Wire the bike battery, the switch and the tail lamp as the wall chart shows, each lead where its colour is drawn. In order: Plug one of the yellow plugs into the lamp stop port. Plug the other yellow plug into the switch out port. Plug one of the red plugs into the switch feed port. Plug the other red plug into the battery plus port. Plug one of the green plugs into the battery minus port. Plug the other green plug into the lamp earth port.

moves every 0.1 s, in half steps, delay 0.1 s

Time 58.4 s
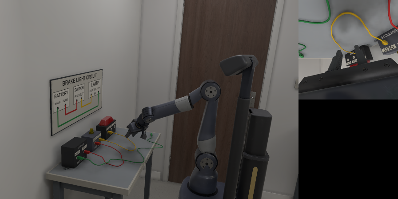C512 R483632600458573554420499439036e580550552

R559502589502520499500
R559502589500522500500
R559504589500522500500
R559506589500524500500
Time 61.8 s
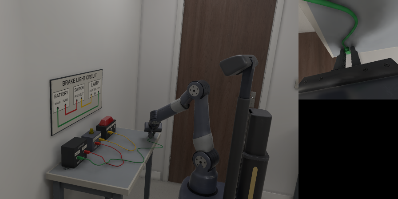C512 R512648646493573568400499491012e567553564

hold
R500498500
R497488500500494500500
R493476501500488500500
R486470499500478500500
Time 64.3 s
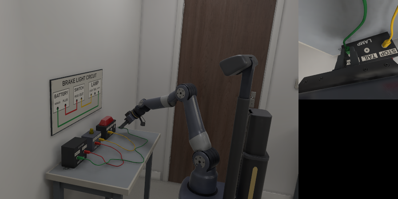C512 R459638645434573516476500403012e553561581

hold
hold
R495498504
R488496508
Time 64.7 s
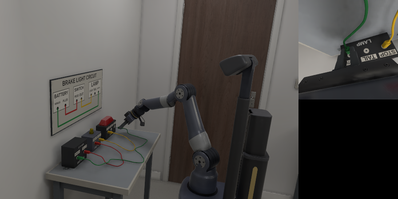C512 R458638645434573516477500403012e553561581

R485498507
R485498505
R489498502498502501500
R491498502
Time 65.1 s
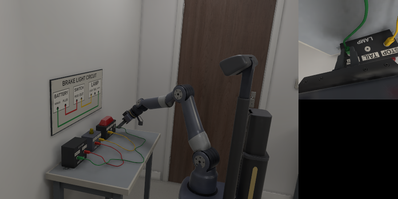C512 R455638646434573516476499403012e551562583

R490498504500500500500
R489500502
R489500502
R486500502500500503500
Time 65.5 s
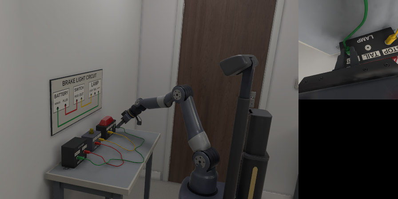C512 R454638647434573516476499403012e550563584

R484500503
R481500503501500504500
R478500506502500506500
R478500506
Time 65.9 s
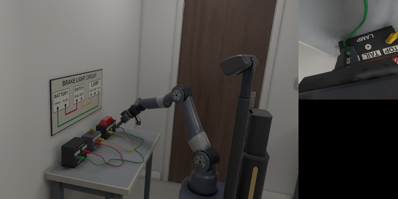C512 R452638647433573515477499403012e549564584

R480500504
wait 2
R493500501501502502500
R503498497500502500500
R506498498
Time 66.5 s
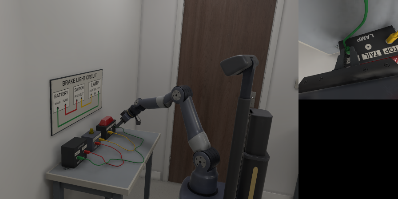C512 R452638647433573516477500403012e549564584

hold
hold
R503498497499498498514
hold
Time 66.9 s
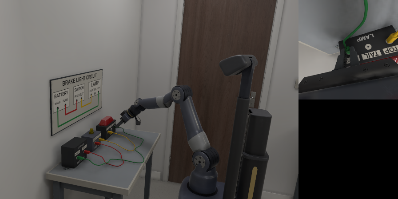C512 R452638647434573515477499403015e549564584

R504498499500500500500
hold
R509492498
R522478494
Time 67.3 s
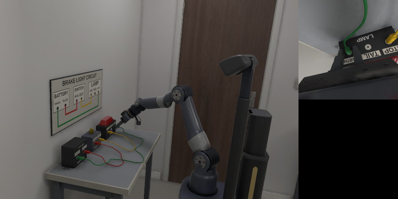C512 R454637646434573515477499403026e550563583

R537460491
R553444488
R562436483
R565432483
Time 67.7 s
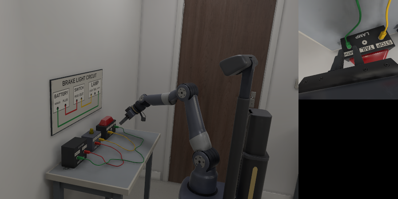C512 R464627644433573516477499403026e559558577

R562436486
R555444487
R542458490
R529472494
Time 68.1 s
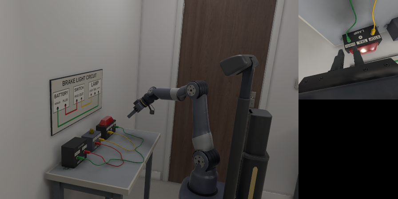C512 R475615641433573516477500403026e568553570

R516486497
R504494499
hold
hold
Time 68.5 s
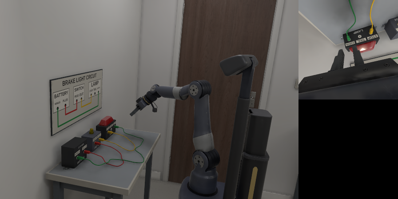C512 R477613641434573516477499403026e569553568

hold
hold
hold
hold
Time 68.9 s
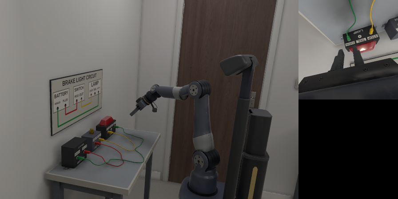C512 R477613641434573515477499403026e569553568

hold
hold
hold
hold
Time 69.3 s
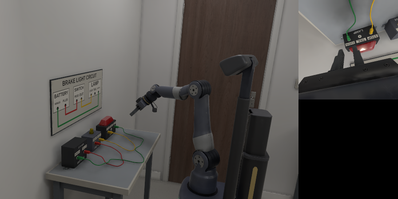C512 R477613641434573515477499403026e569553568

done
